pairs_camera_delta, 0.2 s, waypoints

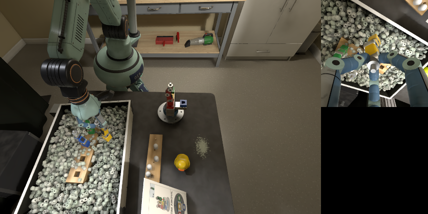R -243 63 622, 5 61 79, -1 79 -61, 18, tips 0 -17 146, 15 8 146, -15 8 146. Base. Camera 802, -5 -59 -81

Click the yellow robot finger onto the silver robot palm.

position x=+20 y=-20 z=+7 rotation rx=+0.0 ry=-5.8 rz=-7.5 grip=-15 thumb thumb_x=+0 thumb_y=+9 thumb_z=-4 index index_x=-8 index_y=-7 index_z=-4 middle middle_x=+11 middle_y=-9 middle_z=-7 | base forward=+0 left=+0 turn_left=+0.0
